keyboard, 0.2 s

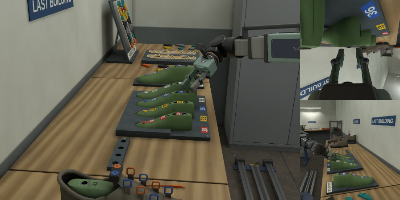R 153 417 1333, -59 53 -61, 71 -1 -70, 32. Camera 517, 1 34 94, 100 -2 0

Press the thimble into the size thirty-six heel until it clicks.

> a1 r7 s1 i2 q1 l2 x32
